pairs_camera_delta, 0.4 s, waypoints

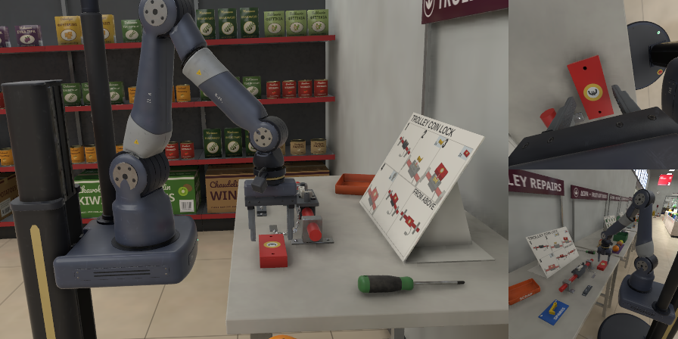R 38 143 1046, 4 97 23, -100 4 0, 70. Base. Camera 432, -4 -97 -23

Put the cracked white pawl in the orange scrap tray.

position x=+8 y=-63 z=+6 rotation rx=+0.1 ry=-0.6 rz=-0.3 grip=-47 | base forward=+0 left=+0 turn_left=+0.0
